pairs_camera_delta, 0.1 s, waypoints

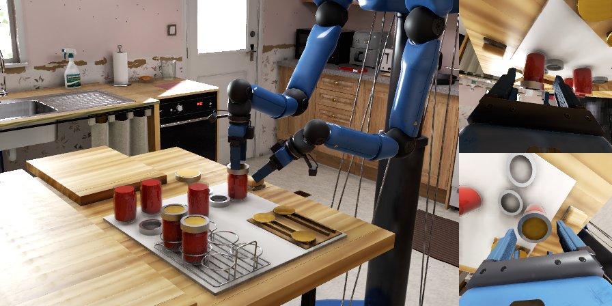R 28 26 1707, -1 95 31, 22 -30 93, 83. L 103 62 1677, -66 55 51, -45 26 -86, 77. Base. Camera 669, 1 -95 -30

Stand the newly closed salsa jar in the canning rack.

R: position x=+0 y=+4 z=+1 rotation rx=+0.0 ry=+0.5 rz=+0.1 | L: position x=+0 y=-1 z=-1 rotation rx=+0.1 ry=-0.5 rz=-0.1 | base forward=+0 left=+0 turn_left=+0.0
